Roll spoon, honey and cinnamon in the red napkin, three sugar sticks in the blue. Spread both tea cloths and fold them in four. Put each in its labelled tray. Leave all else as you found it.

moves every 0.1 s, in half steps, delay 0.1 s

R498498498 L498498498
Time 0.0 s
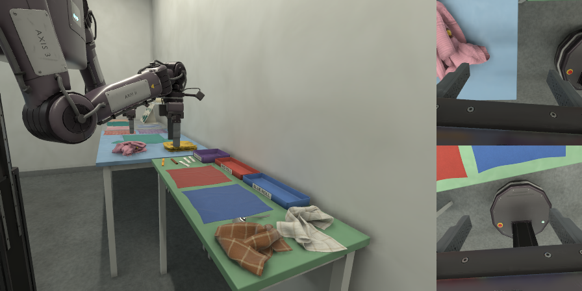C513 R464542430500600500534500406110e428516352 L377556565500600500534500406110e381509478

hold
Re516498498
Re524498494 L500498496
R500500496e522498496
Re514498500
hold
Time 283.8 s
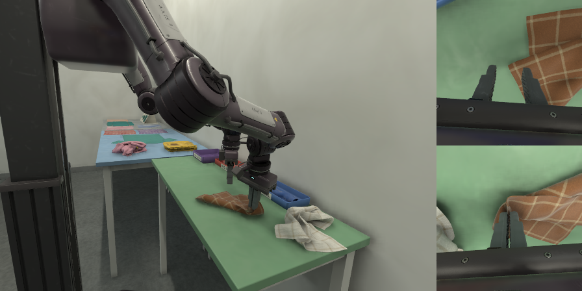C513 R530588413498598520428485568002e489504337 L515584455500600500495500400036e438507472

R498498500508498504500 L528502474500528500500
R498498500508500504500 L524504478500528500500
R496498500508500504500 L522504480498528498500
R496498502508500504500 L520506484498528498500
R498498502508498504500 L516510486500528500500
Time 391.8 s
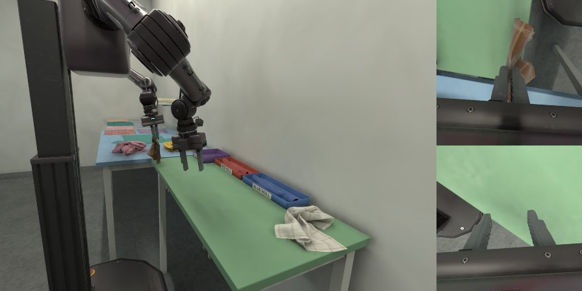C513 R480568440515599507594488467050e471481361 L415563544515599508411517457004e349457577

L468508486498500504500
L470514486498500504500
L472522488496500506500
L478532490496500506500
L480538488498502506500
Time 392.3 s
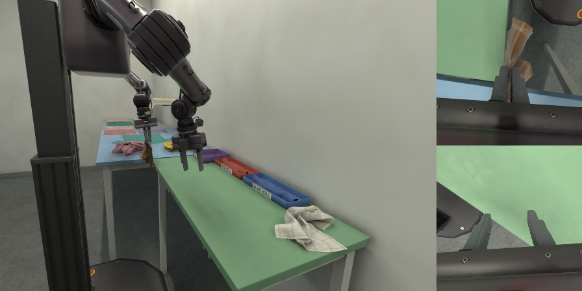C513 R480568440515599507594488467050e471481361 L407567541510599505411511457004e348458577

L482542490498500506500
L488542494498500504500
L494540496498500504500
L500538500498500506500
L508536502498500506500
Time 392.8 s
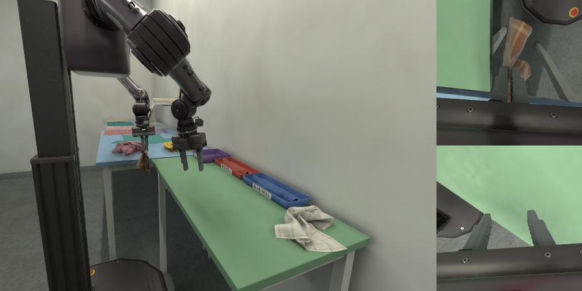C513 R480568440515599507594488467050e471481361 L404579539505600503410506457004e348467574

L512534504498500506500
L514530506498500506500
L516526508498500504500
L518520508498500504500
L520514510498500504500
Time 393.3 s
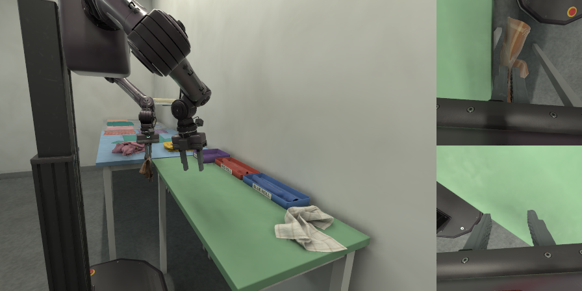C513 R480568440515599507594488467050e471481361 L408588541500600500410500457004e352477571

L524510512498500504500
L526508512498500504500
L530506514498500504500
L532504514498500504500
L530502514498500504500
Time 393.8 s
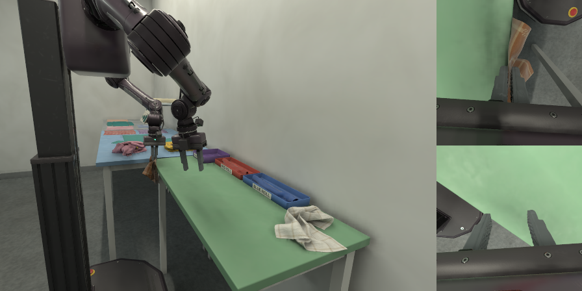C513 R480568440515599507594488467050e471481361 L416591545496600498410496457004e358484569

L530502514
L532500514500500502500
L534500514500500504500
L536500516498500504500
L536500518e540510500
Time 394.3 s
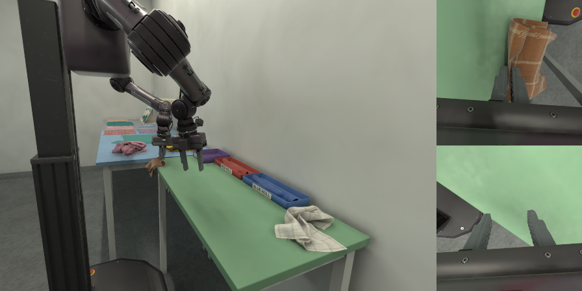C513 R480568440515599507594488467050e471481361 L425591549493600497410492457004e366489567

L536498518500500502500e542506502
L534498516500500504500
L536500516
L536500516
L538498518
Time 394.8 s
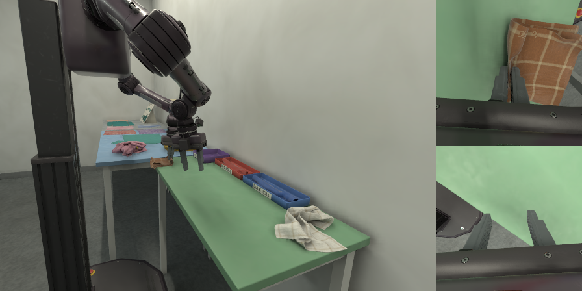C513 R480568440515599507594488467050e471481361 L436592554490599496410489457004e377491567

L538496518
L538498518
L540498518
L540496518
L538496518
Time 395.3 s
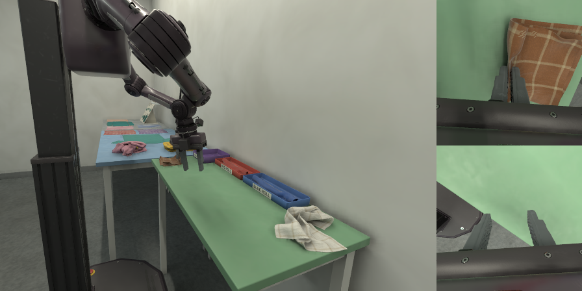C513 R480568440515599507594488467050e471481361 L447591559490599496410489457004e387492565

L526498512
L508498504
hold
hold
hold
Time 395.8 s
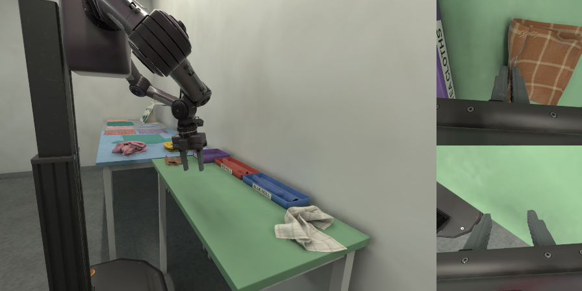C513 R480568440515599507594488467050e471481361 L452591562490599496410489457004e390492564

L508494502
L516490506500500498500
L520486508
L518486508
L518486508
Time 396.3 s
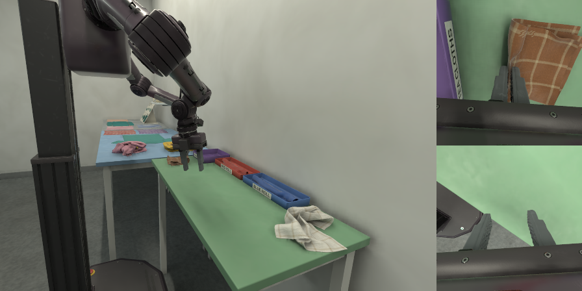C513 R480568440515599507594488467050e471481361 L455589563491600496410490457004e393492564

L520486508500500498500
L520484508
L520484508502500498500
L522482508
L520482508502500496500
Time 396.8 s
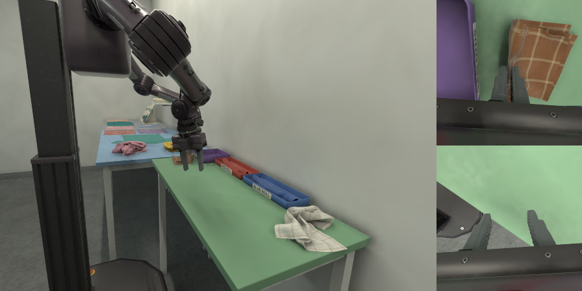C513 R480568440515599507594488467050e471481361 L461585566492600497410492457004e397490564

L522480508
L522480510502500496500
L522484510502500496500
L522490512502500496500
L524494510502500496500
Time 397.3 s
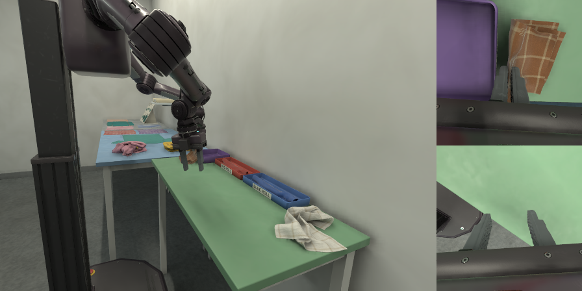C513 R480568440515599507594488467050e471481361 L468581569496600498410495457004e401488564

L524498510502500496500
L526498512504500494500
L526498514
L526500514502500496500
L528500512502500494500
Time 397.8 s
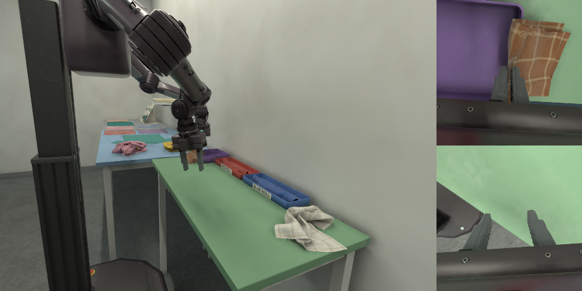C513 R480568440515599507594488467050e471481361 L475581572500600500410500457004e406487563

L524500512502500494500
L526498510502500496500
L526500510502500496500
L524500512504500494500
L524500512504500494500
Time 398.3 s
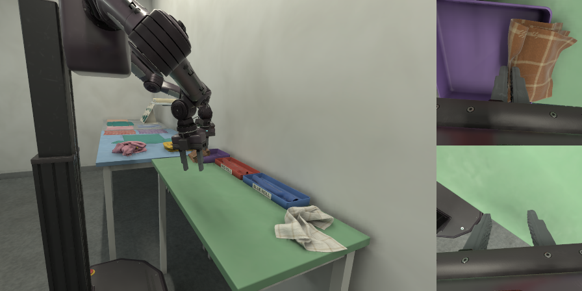C513 R480568440515599507594488467050e471481361 L483581576504600502410504457004e411486560

L522502512502500494500
L522502510502500494500
L522502510504500494500
L522502510504500494500
L522502510502500494500
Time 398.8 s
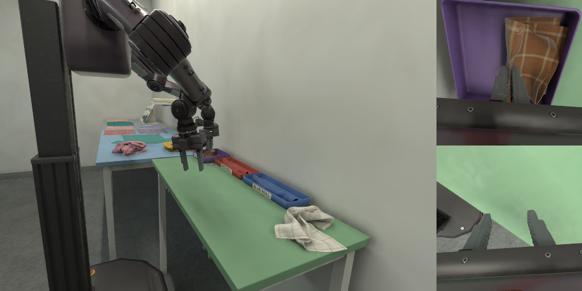C513 R480568440515599507594488467050e471481361 L490582579509599505410510457004e416485558

L524502512504500492500
L524500510504500490500
L522500510504500490500
L520500510506500490500
L512500506
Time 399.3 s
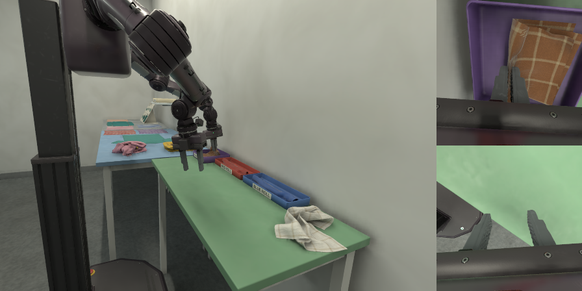C513 R480568440515599507594488467050e471481361 L497583583517598508411519458004e419484556

hold
hold
hold
hold
hold
L494496498
